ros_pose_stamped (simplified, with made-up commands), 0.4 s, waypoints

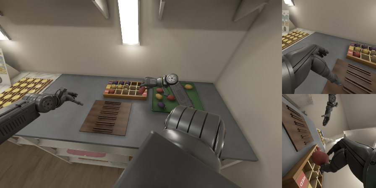R 408 -512 994, 67 -2 -74, 57 65 50, 22, tips 12 10 104, 13 52 105, 5 38 53, -8 36 47, -18 35 43. L 614 -185 1032, -18 -58 -80, -97 22 7, 81, tips 13 10 103, 18 -89 104, 3 -90 105, -11 -90 102, -24 -88 86. Base. Head -54 45. Camera 101 -69 1472, 41 -57 -71, -81 -59 0
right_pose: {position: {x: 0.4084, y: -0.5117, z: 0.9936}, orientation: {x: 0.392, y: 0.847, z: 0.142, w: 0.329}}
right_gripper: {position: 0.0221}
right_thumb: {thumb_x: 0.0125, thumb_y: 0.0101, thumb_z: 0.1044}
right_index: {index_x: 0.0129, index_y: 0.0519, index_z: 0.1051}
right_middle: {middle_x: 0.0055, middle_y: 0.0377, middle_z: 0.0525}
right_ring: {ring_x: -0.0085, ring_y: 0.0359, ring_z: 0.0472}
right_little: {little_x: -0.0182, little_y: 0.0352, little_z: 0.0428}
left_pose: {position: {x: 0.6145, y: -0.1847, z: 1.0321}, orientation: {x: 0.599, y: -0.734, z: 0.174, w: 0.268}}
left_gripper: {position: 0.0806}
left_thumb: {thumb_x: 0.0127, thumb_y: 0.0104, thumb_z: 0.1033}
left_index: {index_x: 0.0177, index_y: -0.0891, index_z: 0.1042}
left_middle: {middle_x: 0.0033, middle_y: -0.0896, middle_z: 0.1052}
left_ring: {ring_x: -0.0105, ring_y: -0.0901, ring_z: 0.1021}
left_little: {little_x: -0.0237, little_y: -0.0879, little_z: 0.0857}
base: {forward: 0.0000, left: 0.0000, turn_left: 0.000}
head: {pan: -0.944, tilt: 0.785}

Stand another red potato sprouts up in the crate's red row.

right_pose: {position: {x: 0.5395, y: -0.4619, z: 0.9938}, orientation: {x: 0.095, y: 0.898, z: 0.041, w: 0.428}}
right_gripper: {position: 0.0069}
right_thumb: {thumb_x: 0.0149, thumb_y: 0.0306, thumb_z: 0.1014}
right_index: {index_x: 0.0158, index_y: 0.0348, index_z: 0.0983}
right_middle: {middle_x: 0.0054, middle_y: 0.0375, middle_z: 0.0526}
right_ring: {ring_x: -0.0090, ring_y: 0.0354, ring_z: 0.0470}
right_little: {little_x: -0.0177, little_y: 0.0344, little_z: 0.0436}
left_pose: {position: {x: 0.6145, y: -0.1847, z: 1.0320}, orientation: {x: 0.599, y: -0.734, z: 0.174, w: 0.268}}
